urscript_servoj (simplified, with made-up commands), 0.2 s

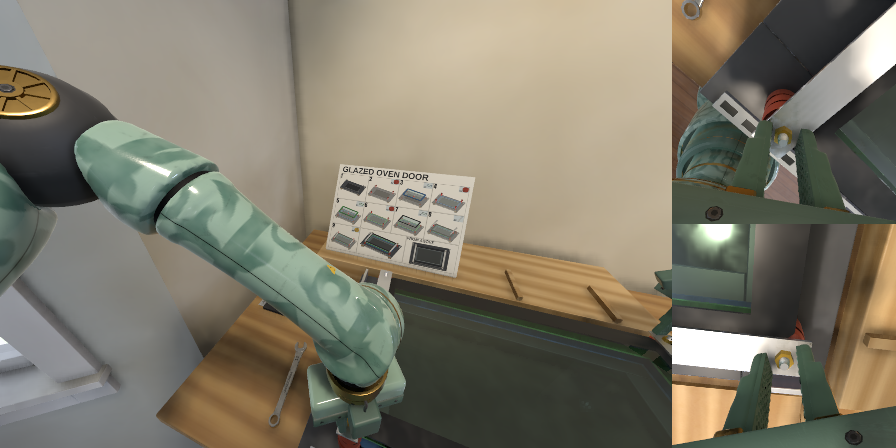R joints 102 76 -93 58 125 -106 -75, 463 -652 130, 0 0 -100, 100 1 0, 22. L joints 133 -1 -118 118 126 -61 134, 337 -23 129, 0 0 -100, 23 -97 0, 21. Torso joints 247. Base. Head 0 30. Camera 196 0 536, 87 0 -50, 0 -100 0
right: servoj([1.7719, 1.3252, -1.6262, 1.0196, 2.1847, -1.8428, -1.3003])
right: rq_move(205)
left: servoj([2.3251, -0.0153, -2.0661, 2.0595, 2.1984, -1.0716, 2.3348])
left: rq_move(207)
set_torso([0.247])
set_base([0.000, 0.000, 0.0000])
set_head([0.0017, 0.5234])

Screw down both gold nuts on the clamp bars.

right: servoj([1.7701, 1.3228, -1.6258, 1.0154, 2.1847, -1.8419, -1.3027])
right: rq_move(212)
left: servoj([2.3251, -0.0139, -2.0661, 2.0592, 2.2005, -1.0728, 2.3332])
left: rq_move(212)
set_base([0.000, 0.000, -0.0002])
